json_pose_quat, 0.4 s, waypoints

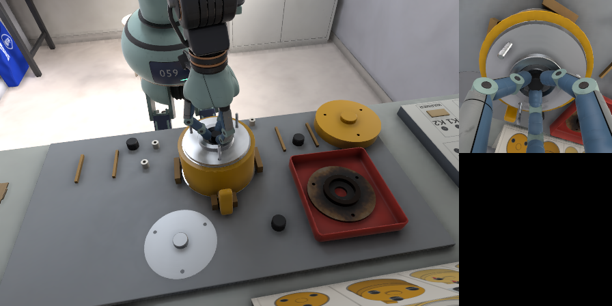R 468 82 121, 1 0 -100, 7 100 0, 15, tips 0 -15 146, 13 8 146, -14 8 146. Base. Camera 881 52 518, -66 9 -74, 16 99 -2
{"arm": {"position": [0.468, 0.082, 0.121], "rotation": [0.003, 0.035, 0.999, 0.001], "gripper": 0.015, "thumb": [0.000, -0.015, 0.146], "index": [0.013, 0.008, 0.146], "middle": [-0.014, 0.008, 0.146]}, "base": [0.000, 0.000, 0.000]}

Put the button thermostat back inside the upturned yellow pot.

{"arm": {"position": [0.468, 0.082, 0.123], "rotation": [0.001, 0.034, 0.999, 0.001], "gripper": 0.018, "thumb": [0.000, -0.017, 0.146], "index": [0.016, 0.009, 0.146], "middle": [-0.016, 0.009, 0.146]}}
